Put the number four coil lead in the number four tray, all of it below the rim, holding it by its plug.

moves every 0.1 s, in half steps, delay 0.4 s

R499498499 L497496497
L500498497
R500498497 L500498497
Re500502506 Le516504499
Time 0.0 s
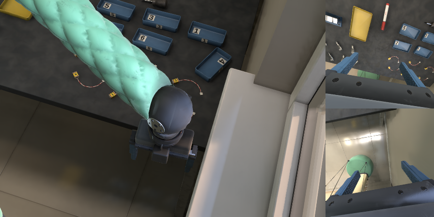C558 R513739361500600500597500477110e413634415 L432732515500600500597500477110e319691459

hold
Re501500510 Le513500499
R499500496e504504513 Le514500501
Re505498514 L499496499e513494499
Re505500514 Le513496499
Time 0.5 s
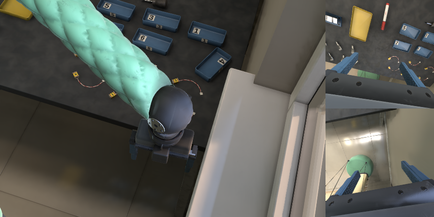C558 R513739361500600500597500477110e413634415 L432732515500600500597500477110e319691459

Re505500514 Le513494499
Re506498516 Le513492499
Re509496516 Le513490499
Re509494516 Le514490498
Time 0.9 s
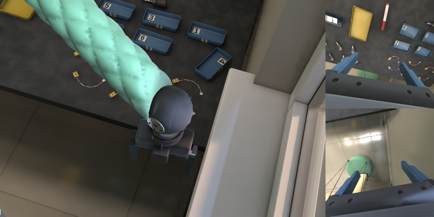C558 R513739361500600500597500477110e415631416 L432733515500600500597500477110e318689459

Re509496516 Le514488498
Re509496516 Le514488498
R499498499e509496516 Le514488498
Re509494516 Le514488498
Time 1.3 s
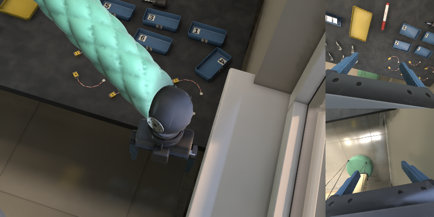C558 R513739361500600500597500477110e418629419 L432733515500600500597500477110e318686459

Re509496516 Le517488498
Re509496516 Le517486498
Re509496516 Le517484498
Re511494515 Le517484498
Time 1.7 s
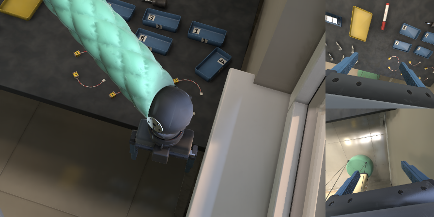C558 R513739361500600500597500477110e422625421 L432733515500600500597500477110e318681459

Re509496513 Le519484497
Re506496513 Le519486497
Re505496512 Le519486497
Re505496512 Le520486495
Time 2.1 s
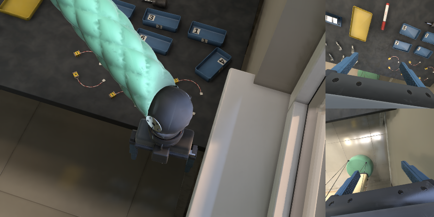C558 R513739361500600500597500477110e425623424 L432732515500600500597500477110e318677459

Re505496512 Le520486495
Re505496512 Le522486494
R499496496e505494509 Le522484494
Re502496509 Le523484496
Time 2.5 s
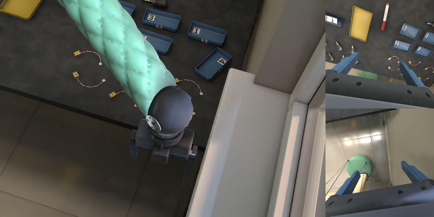C558 R513739361500600500597500477110e429621426 L432733515500600500597500477110e318672459

Re501496507 Le523488496
Re500496506 Le522492494
Re498496504 Le522494494
Re496498504 Le523494496
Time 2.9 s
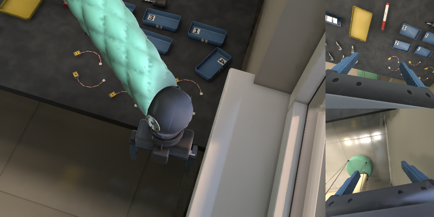C558 R513739361500600500597500477110e432619428 L432733515500600500597500477110e318667458

Re496498504 Le523496496
R499496499e494498503 L497494497e523500496
Re493496501 Le519500494
hold
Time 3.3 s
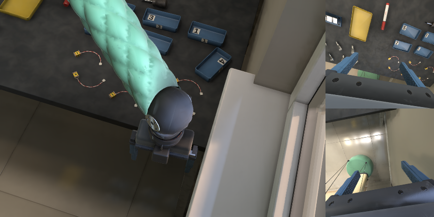C558 R513739361500600500597500477110e434617430 L432733515500600500597500477110e319664458

R497496497
hold
hold
hold
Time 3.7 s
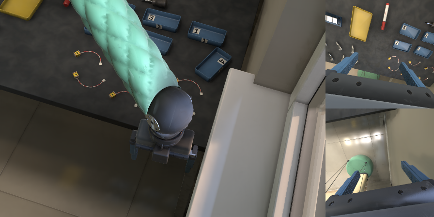C558 R513739361500600500597500477110e435617430 L432733515500600500597500477110e319662457

R493504517500504500460
R488514538497506500460
R483522561496510501460
R478528577496514501460
R474534591496516501460
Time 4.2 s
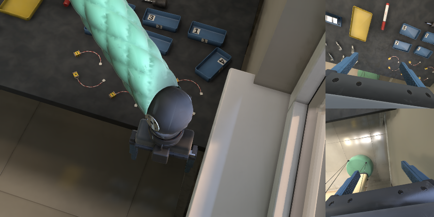C558 R513740362500600500597500476110e434617430 L432732515500600500597500477110e319661457

R472536595494516503460e449500497
R474536591494516503476e480480496
R475536592494514503500e499470496
R477536594494516503500e494490497
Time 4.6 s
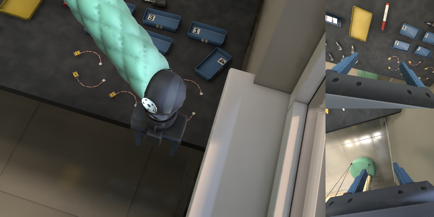C558 R510745375499600497595500469058e426616430 L432732515500600500597500477110e319661457

R475536595496516504500e477512502 L502496496
R473536592497516503500e476532503
R473538592497516503500e496520504
R470540589496516504500e514514504
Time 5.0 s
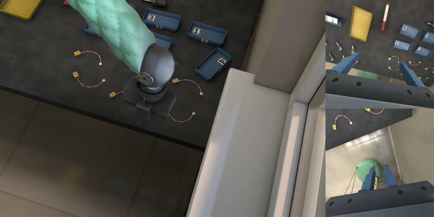C558 R505753395497600492591500459024e420612429 L432733515500600500597500477110e319661457

R468540590496516504500e507526505
R466542590496516504500e491546505
R463544587496516504500e487556506
R459546583496516504500e512546508
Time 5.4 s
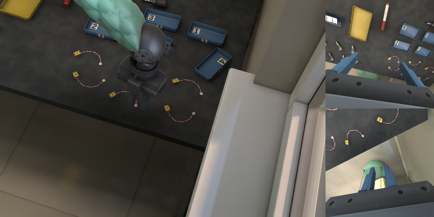C558 R499762414494599489586500448024e417614429 L432733515500600500597500477110e319661457

R456548580497514503500e517542507 L499496499
R452550575497512503500
R447554569498510504500
R443552559500506503500e498560504
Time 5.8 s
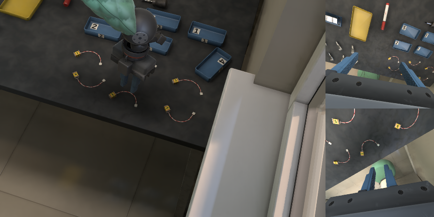C558 R492771433489598486579500439024e416619430 L432732515500600500597500477110e319661457

R444552548e503552503
R456540532e499546501
R468526518e498540504
R486510505
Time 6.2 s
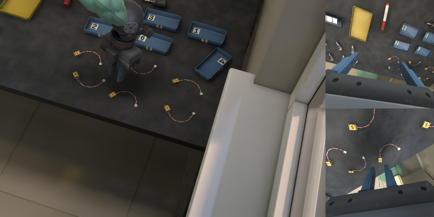C558 R482782449486598484574500432024e415627430 L432732515500600500597500477110e319661457

R497502500
hold
hold
hold
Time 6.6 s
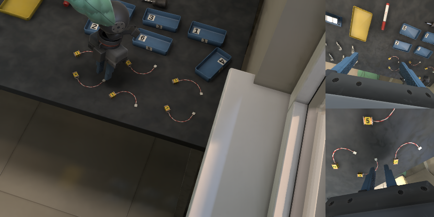C558 R473790456486598485574500432024e414632431 L432733515500600500597500477110e319661457

hold
R500496497
R500494494
hold
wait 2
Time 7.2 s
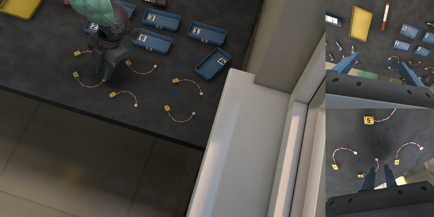C558 R473790456486598485574500432024e414633431 L432732515500600500597500477110e319661457

R500512503
R500528508499502501500
R500540508
R501540507499500501500
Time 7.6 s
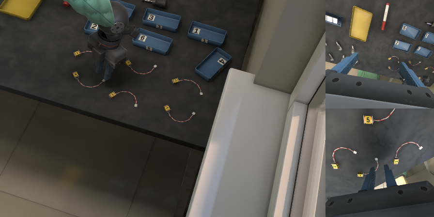C558 R473790455486598485574500432024e414632431 L432732515500600500597500477110e319661457

R500534503
R500522500
R500508497
hold
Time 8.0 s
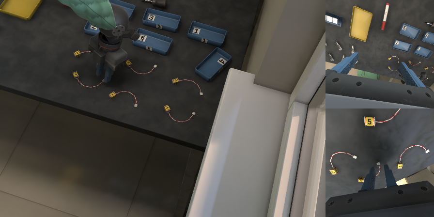C558 R473796457485598484573500432024e415638431 L432733515500600500597500477110e319661457

hold
hold
R499498499500500500476
R497498500
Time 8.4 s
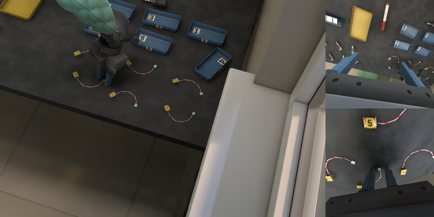C558 R473801457485597483573500432024e416643431 L432732515500600500597500477110e319661457

hold
hold
hold
hold
hold
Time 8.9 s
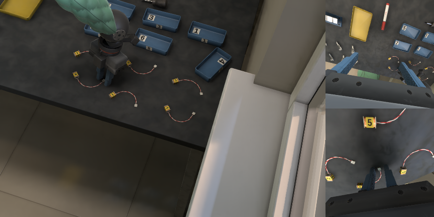C558 R473801458485597483573500432020e416643431 L432732515500600500597500477110e319661457

R500488497
R500474497500500503500
R500454500501500507500
R497438500504498513500
R496420501505494517500
R499408501506490519500e513452499
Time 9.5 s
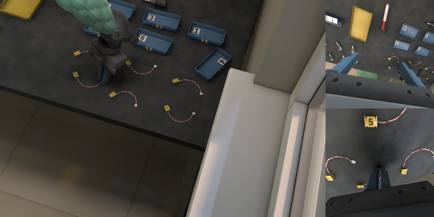C558 R473800458485597483573500432007e416642431 L432733515500600500597500477110e319661457

R508400503505488514500e509450498
R521402505504486510500
R542412508503486503500
R559436509500486497500
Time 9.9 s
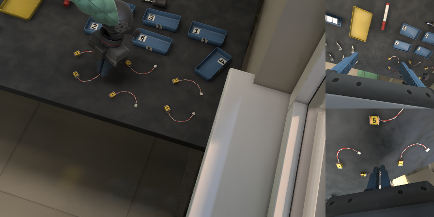C558 R472789458478596485574507433007e417632431 L432732515500600500597500477110e319661457

R580456511500486492500
R597470515502486485500e541522506
R608484516505486482500
R613494514505486482500
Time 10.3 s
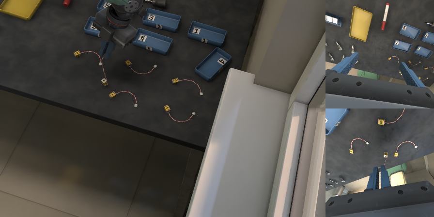C558 R478768460473595485580514442007e419618430 L432732515500600500597500477110e319661457

R611502513505486485500
R611504516504486486500e568558506
R611502516505486490500e581552503
R608502516506486495500e576564501
